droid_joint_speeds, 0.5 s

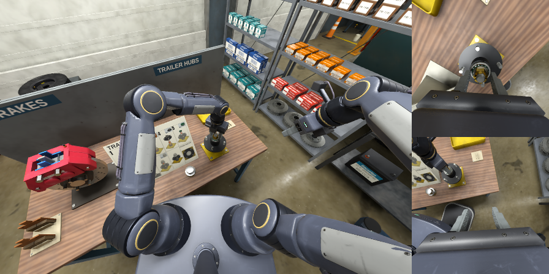R joints 24 -16 9 110 -3 64 140, 350 -317 384, 33 14 -93, 38 -93 0, 54. L joints -19 60 18 77 -39 62 -156, 499 -56 147, 0 0 -100, -51 -86 0, 46. Torso joints 556. Base. Head 0 55. Camera 45 -1 779, 57 0 -82, 0 -100 0

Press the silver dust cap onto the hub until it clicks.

[0.00, 0.00, 0.00, 0.00, 0.00, 0.00, 0.00, 0.51, -0.23, -0.05, -0.39, -0.01, 0.38, -0.09, 1.76, 0.58, 0.000, 0.000, 0.000, 0.000, 0.00, 0.00]
